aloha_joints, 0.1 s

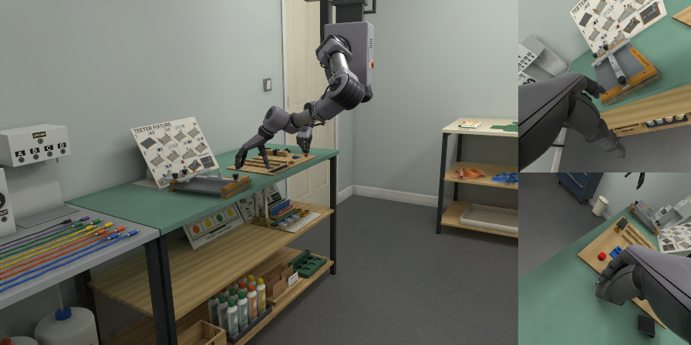R joints -21 50 102 85 -68 -82, 290 -404 24, 0 0 -100, 17 99 0, 6, tips 15 35 125, 21 58 126, 5 55 125, -11 40 62, -27 38 57. L joints -47 62 130 7 -43 56, 320 391 133, 0 0 -100, -100 0 0, 96, tips 15 12 123, 26 -105 124, 5 -106 125, -16 -106 122, -40 -102 103. Torso joints 638. Base. Camera -253 1921 541, 33 -91 -26, -94 -33 -4
[-0.828, 1.076, 2.276, 0.125, -0.755, 0.983, 1.00, 0.015, 0.012, 0.123, 0.026, -0.105, 0.124, 0.005, -0.106, 0.125, -0.016, -0.106, 0.122, -0.040, -0.102, 0.103, -0.360, 0.877, 1.785, 1.480, -1.195, -1.429, 0.06, 0.015, 0.035, 0.125, 0.021, 0.058, 0.126, 0.005, 0.055, 0.125, -0.011, 0.040, 0.062, -0.027, 0.038, 0.057, 0.638, 0.000, 0.000, 0.000]

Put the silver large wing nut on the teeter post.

[-0.831, 1.082, 2.274, 0.122, -0.752, 0.991, 1.00, 0.015, 0.012, 0.123, 0.026, -0.105, 0.124, 0.005, -0.106, 0.125, -0.016, -0.106, 0.122, -0.040, -0.102, 0.103, -0.387, 1.001, 1.889, 1.573, -1.209, -1.420, 0.00, 0.016, 0.045, 0.122, 0.020, 0.052, 0.124, 0.005, 0.051, 0.123, -0.011, 0.040, 0.060, -0.027, 0.038, 0.055, 0.638, 0.000, 0.000, 0.000]
